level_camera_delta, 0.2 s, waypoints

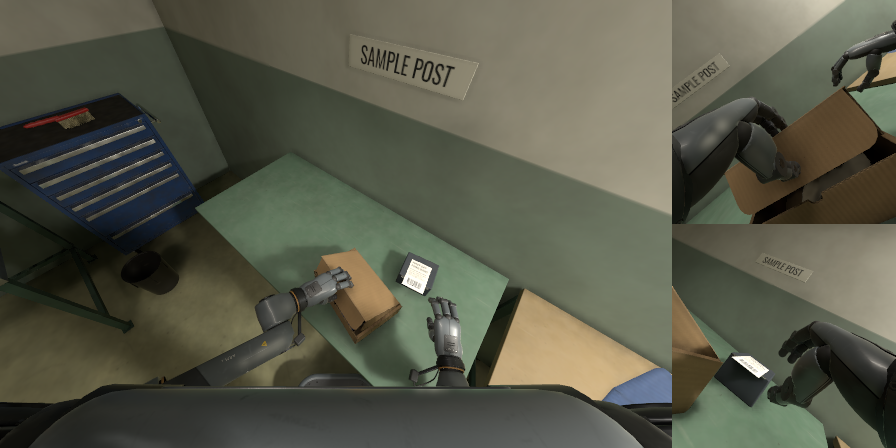R 296 709 211, 11 65 75, 13 -76 64, 50, tips 17 14 124, 27 80 125, 6 80 125, -16 80 121. L 15 676 267, 50 81 32, -68 59 -44, 49, tips 17 -15 124, 27 -79 125, 6 -80 125, -15 -78 121. Base. Head 0 52. Camera 836, 0 79 62, 100 0 0

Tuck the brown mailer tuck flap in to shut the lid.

R500500500500500500501t500500500i501500499m500501500r500500500 L498506500502500497498t501498500i500501500m500501500r501501500 B500500500
